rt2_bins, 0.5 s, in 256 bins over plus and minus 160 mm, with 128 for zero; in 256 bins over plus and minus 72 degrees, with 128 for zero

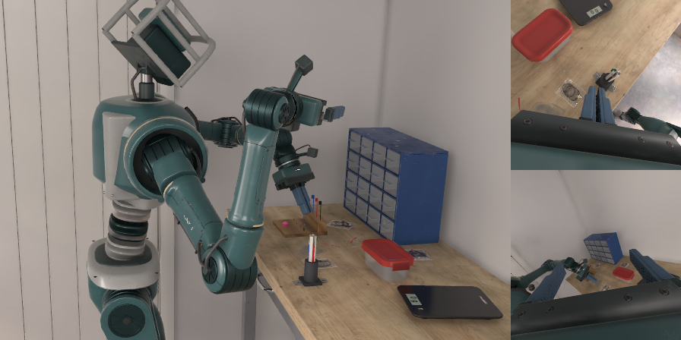R 319 -362 1401, 67 74 -7, 73 -67 -15, 110. L 454 -11 1060, 27 -48 -83, -88 -48 -1, 4. Base. Camera -115 -1514 1576, 26 93 -25, 96 -26 3

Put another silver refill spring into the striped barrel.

0 128 128 128 128 128 128 0 118 93 124 128 128 114 255 128 128 128
